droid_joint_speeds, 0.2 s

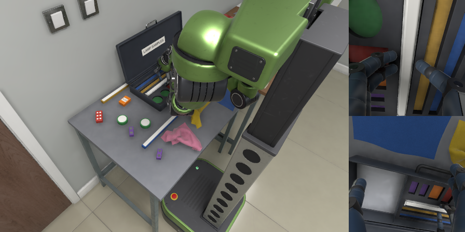R joints 18 -10 136 -31 -98 -140, 362 -369 951, 0 0 -100, -34 94 0, 126, tips 0 -75 146, 12 74 147, -12 74 147. L joints -48 27 70 -30 -70 -129, 524 -186 844, 0 0 -100, 100 -1 0, 28, tips 0 23 145, 12 -24 146, -12 -22 146. Torso joints 638. Base. Camera -123 614 1761, 36 -52 -77, -78 -62 5

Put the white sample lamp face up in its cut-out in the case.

[0.00, 0.00, 0.00, 0.00, 0.00, 0.00, 0.00, 0.000, 0.000, 0.000, 0.000, 0.000, 0.000, 0.000, 0.000, 0.000, 0.00, -0.02, 0.18, 0.03, -0.14, -0.09, 0.72, 0.000, 0.008, -0.001, 0.000, -0.008, -0.004, 0.000, -0.011, -0.002, 0.000, 0.000, 0.000, 0.00]
